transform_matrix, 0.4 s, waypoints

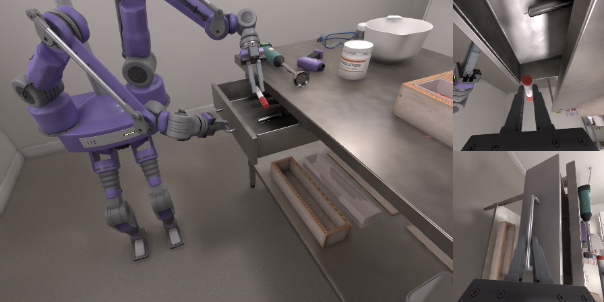R 189 415 44, -50 71 -49, 0 57 82, 12. L 241 533 182, 68 -12 -72, 17 99 0, 15. Camera 986 192 583, -75 21 -63, 33 94 -8
right matrix: -0.867 -0.002 -0.498 0.189 -0.411 0.567 0.714 0.415 0.281 0.823 -0.493 0.044; gripper: 0.012
left matrix: -0.710 0.171 0.683 0.241 0.121 0.985 -0.122 0.533 -0.694 -0.004 -0.720 0.182; gripper: 0.015

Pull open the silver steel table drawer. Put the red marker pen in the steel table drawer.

right matrix: -0.864 -0.001 -0.503 0.189 -0.413 0.574 0.707 0.411 0.288 0.819 -0.497 0.044; gripper: 0.000
left matrix: -0.710 0.170 0.683 0.243 0.120 0.985 -0.121 0.529 -0.694 -0.004 -0.720 0.080; gripper: 0.000
